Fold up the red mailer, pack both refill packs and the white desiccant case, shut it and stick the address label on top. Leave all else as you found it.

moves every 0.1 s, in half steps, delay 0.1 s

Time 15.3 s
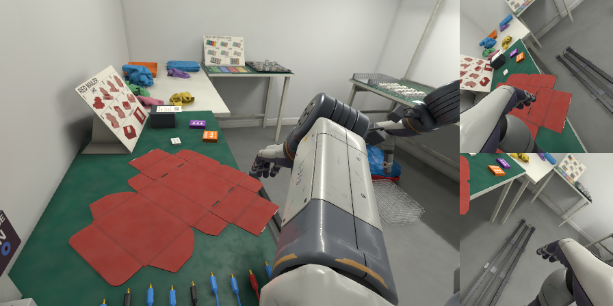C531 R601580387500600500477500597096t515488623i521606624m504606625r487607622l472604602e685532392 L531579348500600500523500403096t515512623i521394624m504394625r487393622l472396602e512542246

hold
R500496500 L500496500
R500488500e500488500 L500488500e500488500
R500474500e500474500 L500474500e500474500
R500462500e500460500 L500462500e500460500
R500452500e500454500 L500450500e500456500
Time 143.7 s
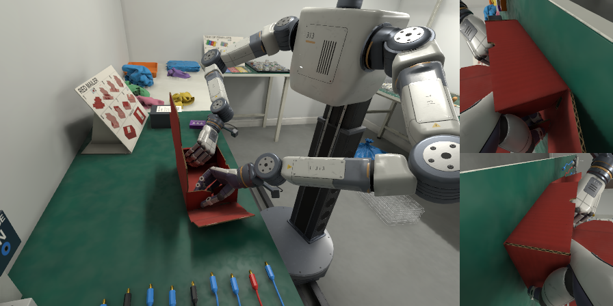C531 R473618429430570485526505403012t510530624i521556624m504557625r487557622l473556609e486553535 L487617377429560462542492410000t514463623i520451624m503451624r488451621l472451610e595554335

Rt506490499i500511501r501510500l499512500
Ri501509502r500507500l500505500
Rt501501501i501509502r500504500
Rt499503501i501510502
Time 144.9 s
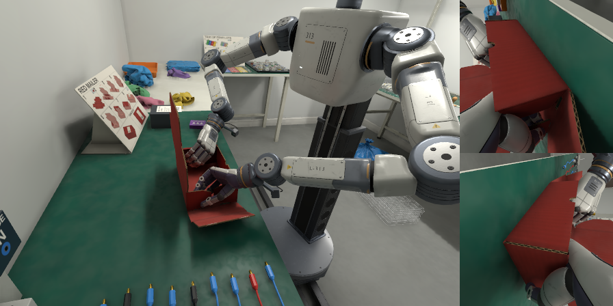C531 R473617430429569486524506403027t515526624i521568625m504569625r487568622l472571610e486553535 L487617377429560462542492410000t514463623i520452624m503451624r488451621l472451610e595554335

R495492503
Rt500501500
R498502498498500502500
hold
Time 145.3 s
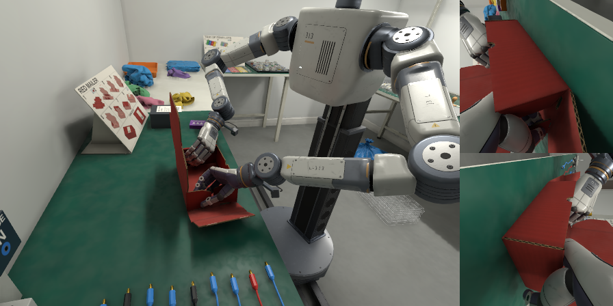C531 R472616431427567485525505403035t515522624i521571625m504571625r487572622l472574609e486553537 L487617377429560462542492410000t515463623i520452624m504451624r488452621l472451610e595554335

hold
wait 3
R497504497
R497506495
hold
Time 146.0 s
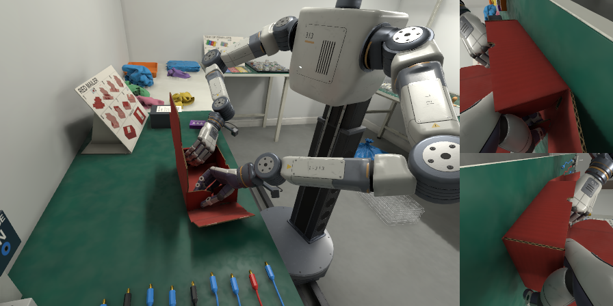C531 R472616430427566485525505403034t515522624i521571625m504571625r487572622l472574609e487553537 L487617377429560462542492410000t515463623i520452624m504451624r488452621l472451610e595554335

hold
hold
R504488501501496485500t500505500i500496500m500496500r500494500l500495500 Lt505473488i499514492m501508495r500503499
R509470504502492471500 Lt502490497i500505498m500503499r500501500
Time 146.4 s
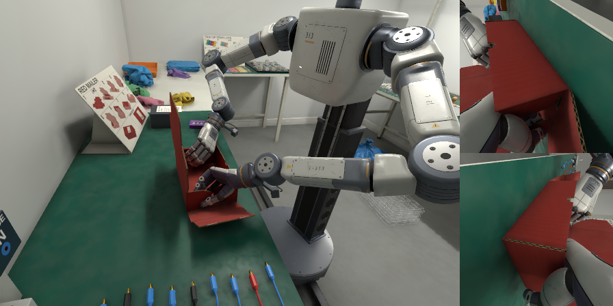C531 R472616430427567485525505403034t515523624i521571625m504571625r487572622l472574609e486552537 L487617377430560462542492410000t515463623i520452624m504451624r488452621l472451610e595554335

R511446506503490456500t500504500i500496500m500495500r500494500l500495500 Lt500501500i500499500m500499500r500499500l500499500
R512436510505490448500t500499500i499500500m501500500l500497500 Lt500503500i499497500m500497500r500497500l500496500
R511428506506498441500t501510498i500495499m500498500e465382499 Lt500504499i499495500m500495500r500496500l500495500
R513426501506510435500t500503500i500497500m500498500 Lt501514500i499480501m500483501r500481501l499478500
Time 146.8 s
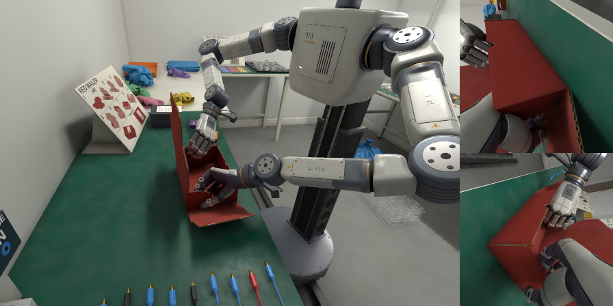C531 R476607432450585483531499405026t515527624i521567625m504567625r487565622l472568609e480534539 L487618377431561462543492410003t514467623i521450624m504449624r487449621l472448610e595553335

R515440482505528439500t501513497i500493499m500496499 Lt501516501i500482502m500484501r500479500l500483500
R512470463504550452500t500497500i500501500m500500501 Lt501514501m500486501r501487499l501490500
R513500446503566465500t500496501i500501500m500500501 Lt501509501i501496500m500494501r500495499l501495499
R510510441502574473500e492556434 Lr500499500
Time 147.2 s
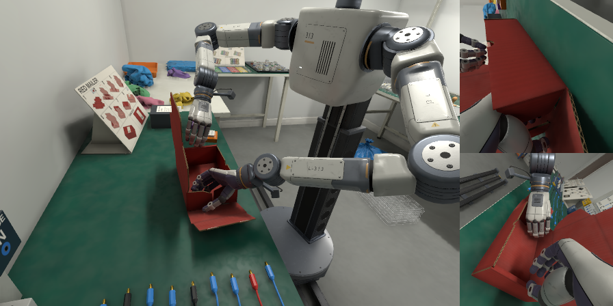C531 R479598429478597490514493401013t516536622i521562624m504564625r487565622l472567609e478527535 L487618377431561462543492410034t515481624i520432625m504432625r487430621l472431610e595553335

R509512439503576475500i500501501
R509514439503574477500 Lt501501500i500499500
R508516451502560481500 Lt501499501
R502510473500532492500 Lt501498501e517526511
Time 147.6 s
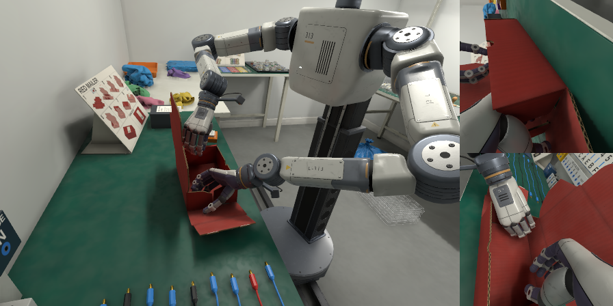C531 R482601417496600500459498409020t515529624i521565626m504565626r487565622l472567609e476540519 L487618377431561462543492410040t515485624i521430625m504430625r487429621l472428609e595553335

Lt501497501e524540517
Lt501497500e529550522
Lt501496500e530550524
Le529552529
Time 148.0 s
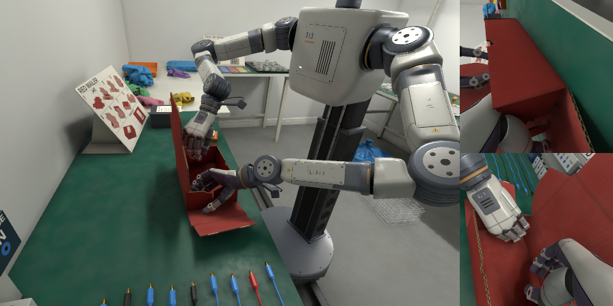C531 R482601415498600500451499413020t515529624i521565626m504565626r487565622l472567609e477541517 L487618377431562462543492410037t515482625i521430625m504430625r487429621l472428609e599560338

Lt501497500e530554532
Le528554535
R500506500 Lt501498499e527554537
R499538496502506498500 L500502498e519538529
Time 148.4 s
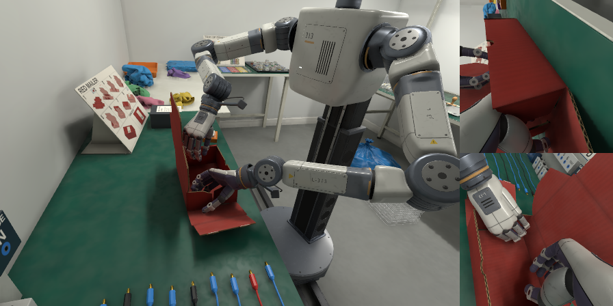C531 R482601415498600500451499413020t515529624i521565626m504565626r487565622l472567609e477541517 L487618376431562462543492410035t515480625i521430625m504430625r487429621l472428609e602566342

R500576492501510496500 L502494498500500500500e511518514
R500592492 L504476499501500496500e503492493
R501582496500504498500 L509456502506502489500t500501500e495470477
R500564500 L515438503512506471500e475444462
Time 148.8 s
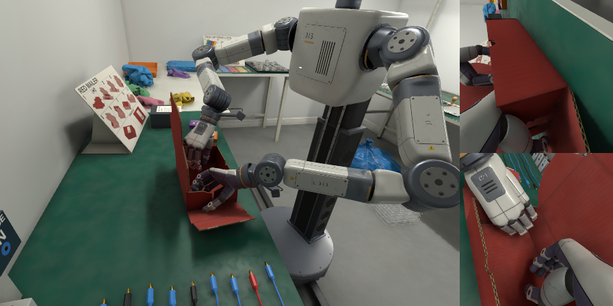C531 R482614414500600501447500415020t515529624i521565626m504565626r487565622l472567609e479549515 L488615376432563462543492410033t516478624i521430625m504430625r487429621l472428609e604569343

R500552502 L521434502521508455500t499498501
R500534502 L521428495531512444500
L521428483539514442500
L522434450546516449500
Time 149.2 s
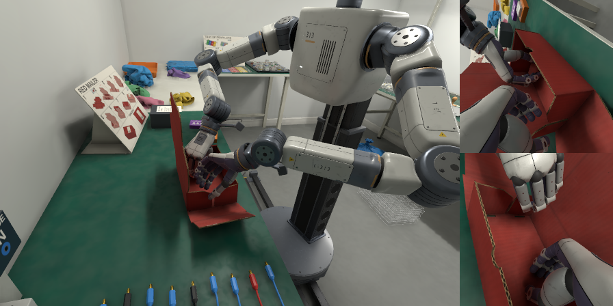C531 R483619414499600499447499415020t515529624i521564625m504564625r487565622l472567609e480550514 L493603377452584476535494407032t515477625i521430625m504430625r487429621l472428609e596555336

L527446418550514458500
Rm500501500 L532466384547512473500
Rt501501501 L532482364542510487500
L532496354540508493500
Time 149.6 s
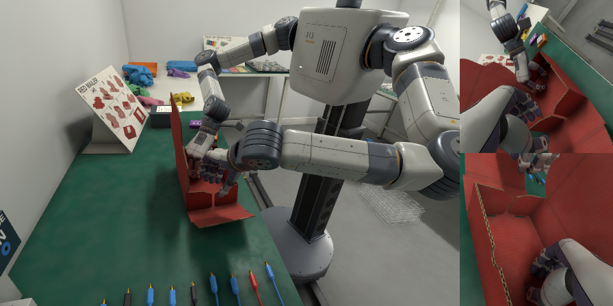C531 R482619414500600499447499415020t515529624i521563625m504564625r487565622l472567609e480550514 L499594365472596504528512405032t515476625i521430625m504430625r487429621l472428609e596551333

Ri501502500 L531506352538508496500
Rt501501501 L525536378532506495500
L515568411525504494500
L504580464518504498500
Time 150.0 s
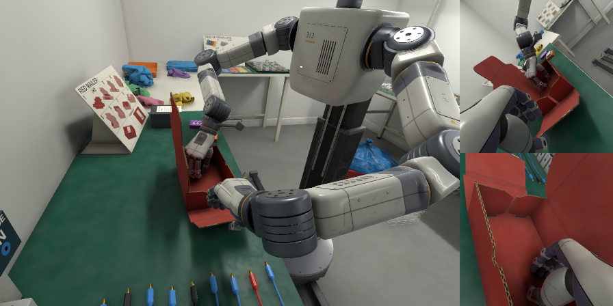C531 R483619414500600500447500415020t514530624i522565625m504565625r487565622l472567609e480550514 L506596338476592530524536410032t515476625i521430625m504430625r487429621l472428609e589552336

Rt503500501 L492568502513502503500
Ri499499500 L491544516507502505500
L492522508
Rt503500501
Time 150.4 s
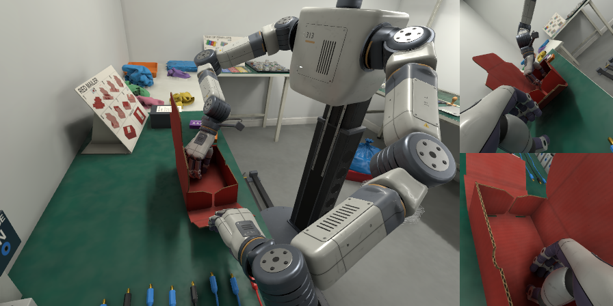C531 R483619414500600500447500415020t514530624i521565625m504565625r487565622l472567609e480550514 L506607338474589538521544413032t515476625i521430625m504430625r487429621l472428609e584555340

Rt504500501
hold
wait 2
L493506497m501499500
Rt505499500 L493506495
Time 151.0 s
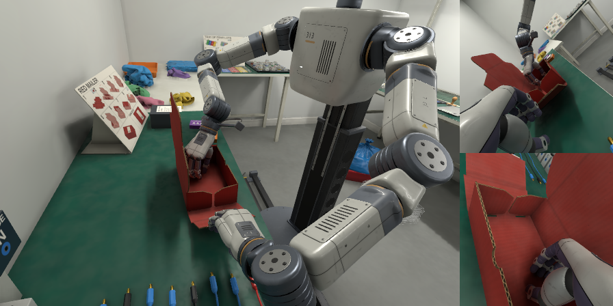C531 R483619414500600500447500415020t514530625i521564625m504565625r487565622l472567609e480550514 L506607338474589538521544413031t515476625i521430625m504430625r487429621l472428609e583556340

hold
Lm500498500
Rt505500501
Rt504500500i500501500
Rt502505500i500499500m500499500 L495504503502500502500m499499501
Rt502510498i500496499m500497499 L489502517508500508500
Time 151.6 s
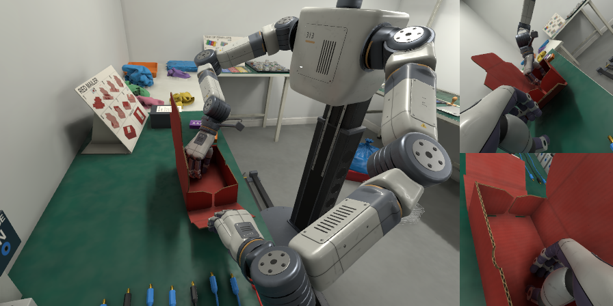C531 R483619414500600500447500415020t514529624i521564625m504564625r487565622l472567609e480550514 L506607337474589538521544413032t515476625i521430625m505430625r487429621l472428609e583556340

Rt502515496i500493498m500496499 L484492532513502512500m499498501
Rt502515496 L478476550515504513500e516514500
Rt503512497i500497499 L473464563517504511500e520514500
Rt503508498i500501500m500501500 L471466572516504509500m500496501e517516502
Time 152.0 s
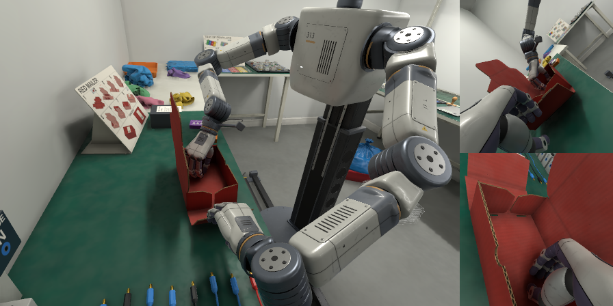C531 R483619414500600501447501415012t513532623i521558623m504561624r487565622l472567609e480550514 L504604343469584544517551416031t515476625i521430625m504432625r487429621l472428609e585558340

Rt503506499i500502501 L469478574516504509500m500496501e506522511
Rt503505500i500502501 L467490575516506509500m501498501e500524518
Rt502507500 L470502576514504509500e494530520
Rt502507499 L469508574512504508500m501501500e495528522
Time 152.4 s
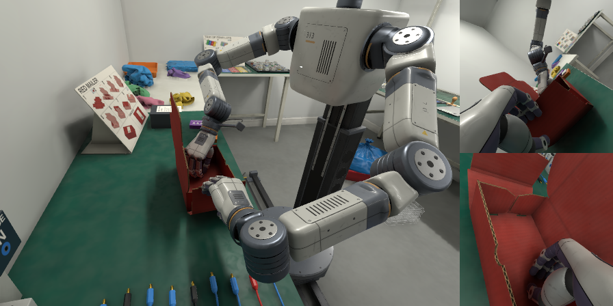C531 R483619414500600500447500415013t513532622i521558623m504561624r487565622l472567609e480550514 L499597357465577554511560421033t515476625i521430625m504427626r487429621l472428609e587561342

Rt502506499 L472512568506502507500
Rt502505500i500501501m500501501 L474516561m500501500
Rt502503500i500502501 L481522553499500504500m500501500
L491530545498498502500
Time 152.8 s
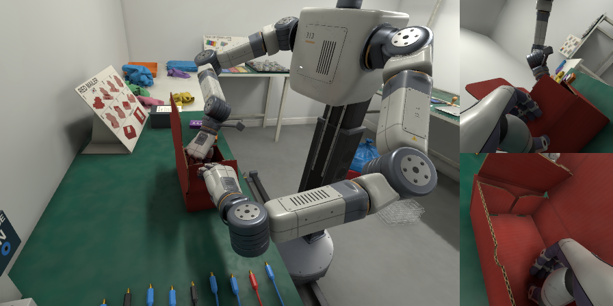C531 R483619414500600500447500415014t513532623i521559624m504562624r487565622l472567609e480550514 L494598372462572558507564424032t515476625i521430625m504428626r487429621l472428609e586566346

Rt502502501i500504501 L497536535491498498500
Rt502501501m500502501 L497532525477494491500i501497501m500501499
L493524516466492487500
Rt502501500 L492518510462490486500i501499501e516472472
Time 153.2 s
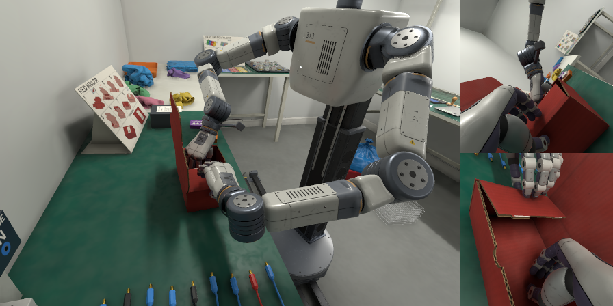C531 R483619414500600500447500415016t513531624i521560625m504562625r487565622l472567609e480550514 L494604379462578550510557418032t515477625i521429625m504430625r487429621l472428609e589568346

L492518508464490483500t500500499
Rt502500501i500503501 L493522508462488484500
L493526508462488484500t501499499i500501500
Rt502501501 L493528506462490484500
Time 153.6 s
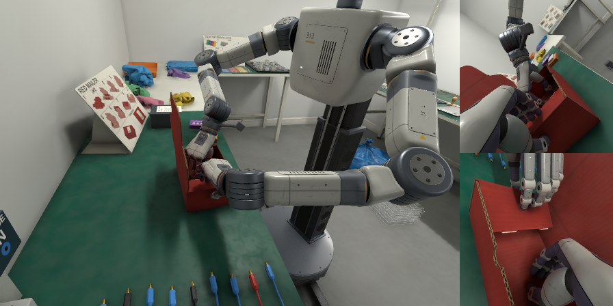C531 R483619414500600500447500415016t513530623i521560625m504562625r487565622l472567609e480550514 L494607380468591526521533408034t514478624i521428626m504430625r487429621l472428609e590562341

L493534506464490483500i500502500
L493540506466492485500t501500500r500503500l500502500
L495544503469492488500t500495500i500505499m500501500r500506500l500505500
Rt502500500 L496544501477494489500t500493499i500506499
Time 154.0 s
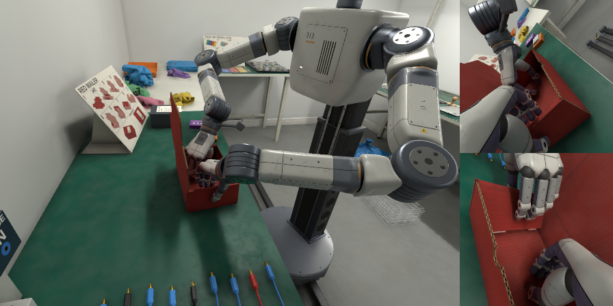C531 R483619414500600500447500415016t513531624i521561625m504563625r487565622l472567609e480550514 L494611381475597504528511405034t515478624i521428626m504430625r487430621l472428609e588559340

L496536499486496491500t500492499m500502500
L496524499t501491498i500504499r500502500l500502500
Lt501493499m500502500
Rt502504500i500502500m500501500 L496508499t501496500i500501500m500501500l500502500
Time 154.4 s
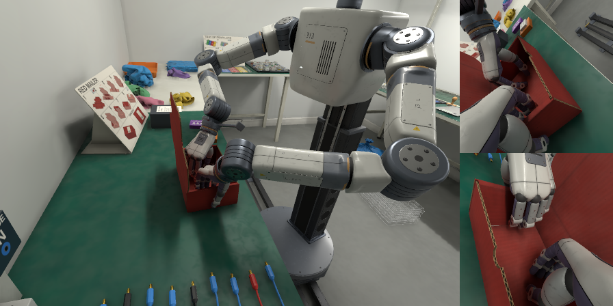C531 R483619414500600500447500415017t513530623i521560625m504562625r487565622l472567609e480551514 L494617381480598492531498405028t514475624i521433625m504432625r487435621l472433609e585559341

Rt502505500i500501500 Lt501497500
Rt502506500 Lt501495499
Rt503509499i500499500m500499500 L495506497t502485496i499506499m500502499
L497506495504502501500t502484496
Rt502507499 L497504495508502500500t502482496i500508498m500503499r500502500l501501500
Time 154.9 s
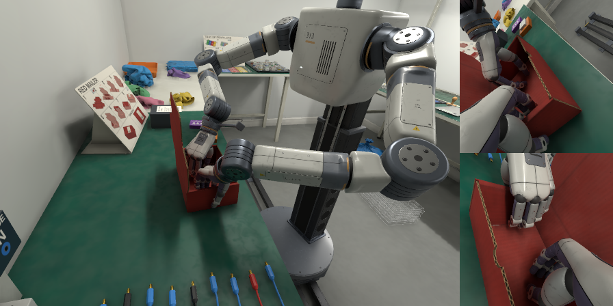C531 R483619414500600500447500415016t513531623i521561625m504562625r487565622l472567609e480550514 L494617381480598492531498405026t514474624i521433625m504433624r487436621l472435609e585559341

Rt502505499i501500500m500501500 L498504492511502502500
Rt502503500i500501500 L498504490513502503500t503482495i500510497m500504499r500503499l500501500
Rt502502500 L500504490517504504500t503481494i499511497m500505499r500504499l500501500
R497532503 L499502488522504505500t503481494i499512497l500501500
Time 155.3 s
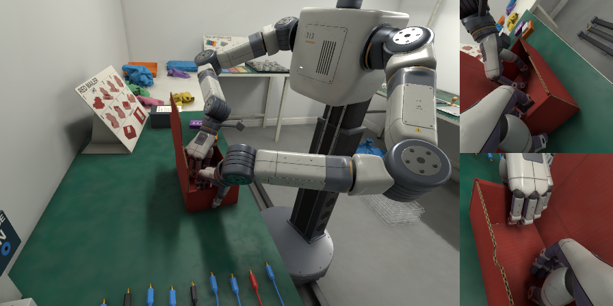C531 R483619414500600500447500415016t513531623i521561624m504563625r487565622l472567609e480550514 L494617380478598499530505405023t514471623i521433625m504434624r487436622l472436609e587560341

Rt502504500 L499502488522504505500t503481494i500513497m500506498l500501500
Rt502507499i500499500m500499500 L499502486520504506500t503481494i500514496m500507498r501506498l500501500
Rt502509499i500498500 L499502488515504505500t503481494i500514496m500508498l500502500
L498500490511502504500t503481494i499514496m500507498r501506498
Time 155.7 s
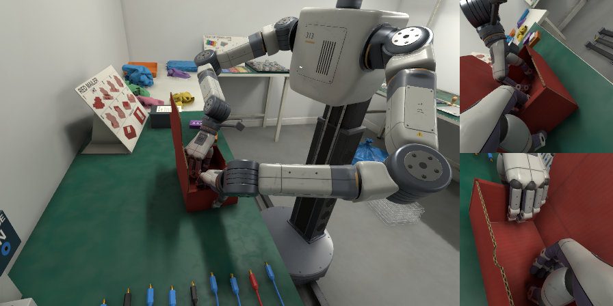C531 R483619414500600500447500415016t513531623i521561624m504563624r487565622l472567609e480550514 L495617379475596510527517405017t514467622i521435625m504435625r487437622l472437609e589562342

Rt502508499i500499500 L499500494504500501500t503481493i499514495m500507497r501506498l500502500
Rt502505499i500501500m500501500 L496504499489496494500t503480493i499514496m500507498e496484491
Rt502503499i500502500 L493510504471494490500t504479492m500506498r500505498l501502500
Rt502502500 L492512508458492487500t504479491i500511496
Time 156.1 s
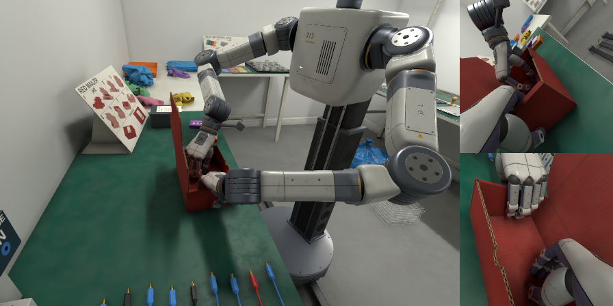C531 R483619414500600501447501415015t513531623i521560624m504562624r487565622l472567609e480550514 L495617378475596510527517405006t514463622i521442624m504441623r488441620l472439609e588561341

Ri500502501 L493514508458490485500t504477490i500512495m500506498l500501500
Rt502506499i500500501 L493514504471492488500t504475489l500501500
Rt503511498i500498500m500499500 Lt504473488i499511496
Rt503510498 Lt505472487i499512496m501505499l500501500
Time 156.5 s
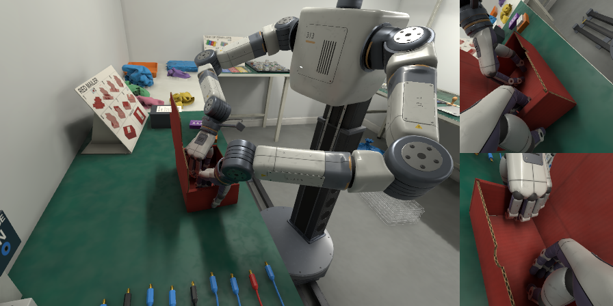C531 R483619414500600500447500415015t513531623i521559624m504562624r487565622l472567609e480551514 L495618378482597486532492406004t515463622i521444623m504443623r488443619l473440609e584557340

Rt503509499i500499500 Lt505471486i499513495l500501500
Rt503506499i500501500m500501500 Li499514495m501506498l500501500
Rt502504500 L496512501t505470485r500502500l500501500
Rt502502500i500502500 L496512499497500505500l500501500
Rm500501501 L496510499492500520500t504474488i499511495m500505498
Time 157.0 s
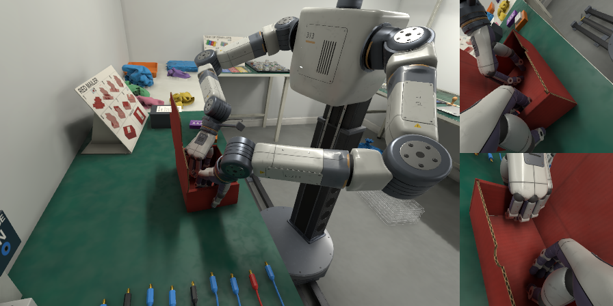C531 R483619414500600500447500415015t513531623i521560624m504562624r487565622l472567609e480551514 L495618378482597486533492406004t515463623i521444624m505444623r488443620l473442609e584557340

Rt502504500 L494508499489500533500t504478491i499509497m500504499l500501500
Rt503507499i500499500m500499500 L491508498490502539500t503480492i499507497m500503499
Rt503510499i500498500 L489508496491502541500t503482493i499506498
Rt503509499 L485506495489502541500t502483494
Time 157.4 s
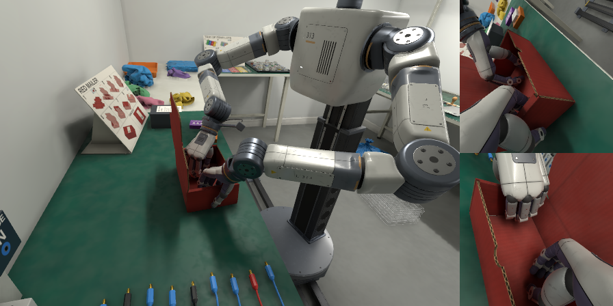C531 R483619414500600500447500415015t513531623i521560624m504562624r487565622l472567609e480551514 L494618378463591480534493406004t516463623i521444624m505443624r488443620l473443609e594559338

Rt503508499i500499500 L483506496489500541500t501484494i499506498m499503498
Rt503504499i500502500m500501500 L483508496488500539500t500485495
Rt503501500 L487510499489500535500t499486495i499506498
Rt502500501i500503501 L487514499490500531500i500505498
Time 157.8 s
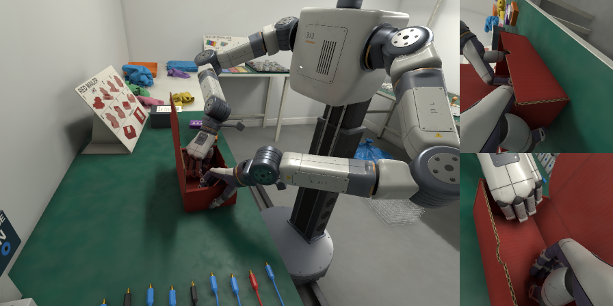C531 R483619414500600500447500415012t513534623i521559624m504562624r487565622l472567609e480551514 L493618378444579474535494406005t517463623i521444624m504443624r488443620l473443609e600561338

L487520499493500524500r500502500
Rt503502501i500502501 L487528499t497486495i500504499m501502500r500501500
Rt503501501 L489536498t499485495i499506498
Rt503500501i500503501m500501501 L491542498m500501500
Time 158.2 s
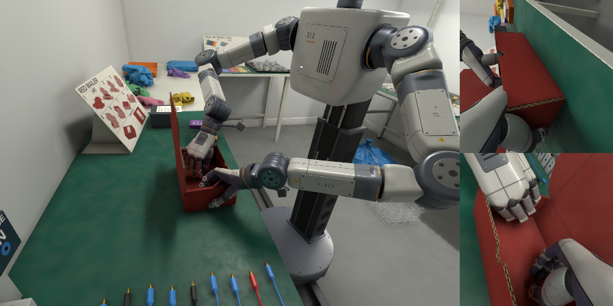C531 R483619414500600500447500415013t513534623i521560624m504563624r487565622l472567609e480551514 L492618378434569471536495407005t518464623i521444624m504443624r487443621l473443609e603564340

Rt503499501 L491544498
Rt503498501 L491544498
L491544496
Rt503497501i500503501 Lt500484494
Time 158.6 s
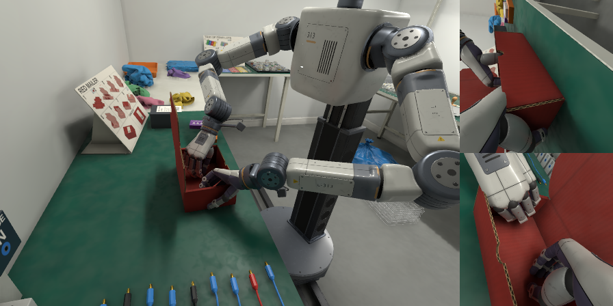C531 R483619414499600500447499415013t513534623i520560624m504563625r487565622l472567609e480551514 L492618378435570472536495407005t517465624i520445624m504444624r488443621l473443609e603564340

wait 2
Ri501504501 L491542496496502511500t500491497i500503499
Lt500499500i500501500
Lt500502500i500498500m500498500r500498500l500498500
Lt500503500i500495500m500495500r500495500l500495500
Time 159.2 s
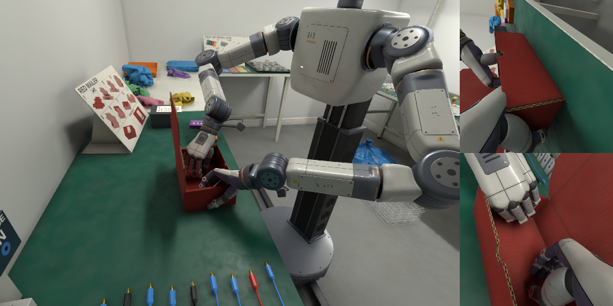C531 R483619414499600500447499415013t513533623i521560624m504562625r487565622l472567609e480551514 L492618378435570472535496407007t516467624i520446624m504444624r488444620l473443609e603564339

L492540493t500507500i500489501m500489501r500490500l498487500
Lt499512500i500486501m500487501r500487501l500487500
Lt499512500i500488501m500490501r500489501l500490500
Lt499509500i501490501l501494500
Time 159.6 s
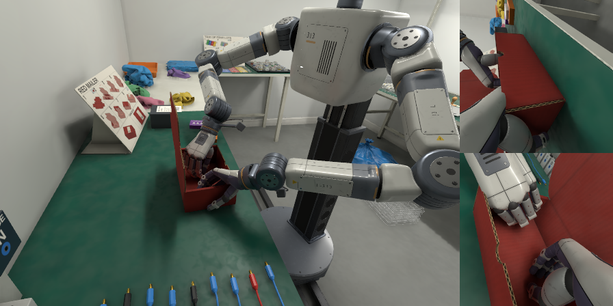C531 R483619414499600499447499415013t513533623i521560624m504562625r487565622l472567609e480551514 L491618378434570473535496406030t516477624i520434624m504431625r488431621l472429609e602563339

Lt499506500i501492501l500497500
Lt499503500i501492501
Lt500501500i502492501
L494536493t500494500i501498501r500506500l500506500
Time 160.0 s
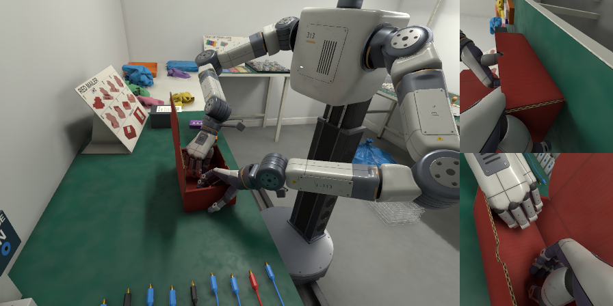C531 R483619414499600499447499415013t513533623i521560624m504562625r487565622l472567609e480551514 L491618378434570472535496406041t515485624i520429625m504428625r488427621l473425609e603564339

L494528493497500505500t501484498i500504499m500502499
L494516491500504502500t502476495i500510498m500505499r500504500
L491498488507508494500t502479495i500510498m500505499e485462479
L490470484513510483500t501491498m500504499r500501500l500501500
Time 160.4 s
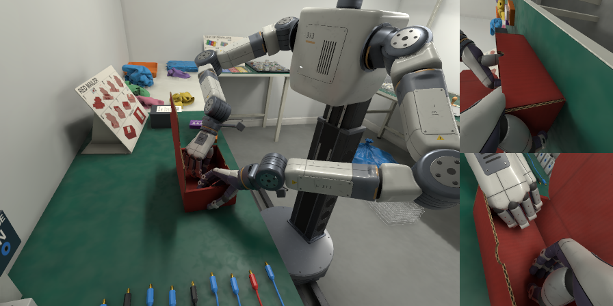C531 R483619414500600500447500415014t513533623i521560624m504562625r487565622l472567609e480551514 L491618378435572475533497406018t516468622i520437623m504433624r488433621l473431609e601561338

Ri500503501 L494436483522512469500t499513502i501490502m500495501r500494500l500494500
Rt502500501 L506408490528510451500t498518504
Rt502502501i500502501 L514400489534502439500t498515503
L512412481535484437500t500503501
